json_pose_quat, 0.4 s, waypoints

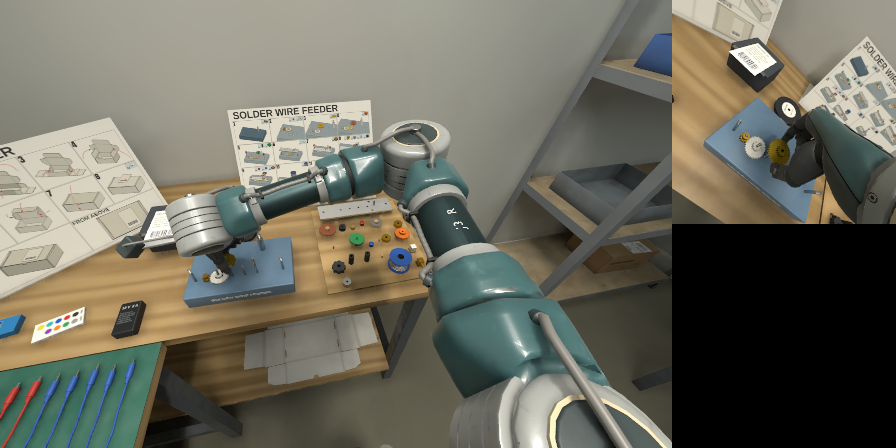R 548 -22 101, 0 0 -100, 98 -19 0, 21, tips 15 22 124, 15 70 125, 7 45 63, -10 43 56, -22 42 51. Base. Head -31 44. Camera 124 -44 550, 61 -37 -70, -52 -86 0
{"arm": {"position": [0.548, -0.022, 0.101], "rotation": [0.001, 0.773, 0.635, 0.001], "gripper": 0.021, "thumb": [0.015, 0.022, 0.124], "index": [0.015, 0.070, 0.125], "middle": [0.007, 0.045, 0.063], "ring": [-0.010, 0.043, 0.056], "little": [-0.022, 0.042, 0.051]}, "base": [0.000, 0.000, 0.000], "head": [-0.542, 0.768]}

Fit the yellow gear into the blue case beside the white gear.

{"arm": {"position": [0.549, -0.020, 0.098], "rotation": [0.002, 0.773, 0.635, 0.002], "gripper": 0.006, "thumb": [0.016, 0.037, 0.121], "index": [0.017, 0.055, 0.121], "ring": [-0.011, 0.043, 0.055], "little": [-0.021, 0.041, 0.052]}, "head": [-0.541, 0.769]}
